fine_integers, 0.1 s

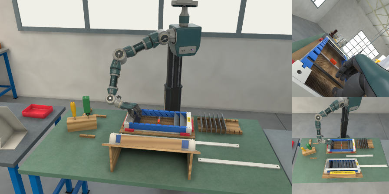R 340 -420 54, 35 42 -84, 29 80 52, 22, tips 13 22 124, 21 59 125, 4 60 125, -12 68 121, -28 70 109. Base. Camera 1807 -748 926, -87 23 -43, 25 97 0
33984,-41981,5412,5540,27257,7303,2177,1345,2242,12414,2098,5856,12487,400,5984,12518,-1213,6827,12137,-2775,6983,10907,0,0,0

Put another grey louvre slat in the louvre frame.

33895,-42253,5715,5541,27257,7303,2194,1323,2207,12410,2097,5904,12555,448,6004,12506,-1233,6827,12173,-2768,6971,10905,0,-6,-3
